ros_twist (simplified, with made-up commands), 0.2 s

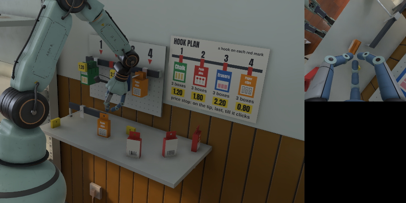R 391 -5 143, -5 32 -94, 99 14 0, 13, tips 0 -14 146, 12 7 147, -12 7 146. Base. Camera -575 -799 626, 81 48 -34, 53 -85 6

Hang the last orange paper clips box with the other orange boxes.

twist: {linear: {x: -0.002, y: 0.006, z: -0.033}, angular: {x: 0.00, y: 0.00, z: 0.00}}
gripper: {position: 0.016}
thumb: {thumb_x: 0.000, thumb_y: -0.005, thumb_z: 0.000}
index: {index_x: 0.005, index_y: 0.002, index_z: 0.000}
middle: {middle_x: -0.005, middle_y: 0.003, middle_z: 0.000}
cmd_vel: {linear: {x: 0.000, y: 0.000}, angular: {z: 0.00}}
